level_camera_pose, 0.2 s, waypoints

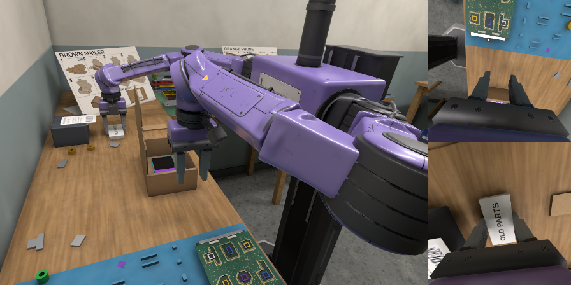R -364 437 926, 0 100 0, 92 0 39, 54. L -28 314 460, 0 100 0, -94 0 -35, 41. Base. Camera 455, 3 45 89, 100 -6 0
R409609481500600500592500539054 L493579365500600500406500465041 B500500500

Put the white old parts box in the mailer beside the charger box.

R417597480500600500592500539052
